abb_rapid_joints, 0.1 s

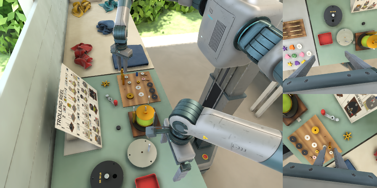R joints 87 45 -113 115 -103 68 27, 520 -235 135, 0 0 -100, 71 -70 0, 33. L joints 115 76 -124 124 89 -78 47, 452 430 266, 0 0 -100, 0 -100 0, 128. Torso joints 864. Base. Camera 626 639 874, -18 -65 -74, -97 23 3
T_ROB_R: MoveAbsJ [87.3,45.2,-112.9,114.8,-102.9,68.2,26.8], vmax, fine, tool0;
T_ROB_R: g_MoveTo 32.9;
T_ROB_L: MoveAbsJ [115.5,75.7,-124.5,124.3,89.4,-78.3,46.7], vmax, fine, tool0;
T_ROB_L: g_MoveTo 128.0;
Set_torso [864.2];
Set_base [0.0,0.0,0.0];

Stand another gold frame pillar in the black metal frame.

T_ROB_R: MoveAbsJ [86.8,45.2,-113.0,114.5,-103.3,68.0,27.3], vmax, fine, tool0;
T_ROB_L: MoveAbsJ [115.5,75.8,-124.4,124.3,89.4,-78.4,46.8], vmax, fine, tool0;
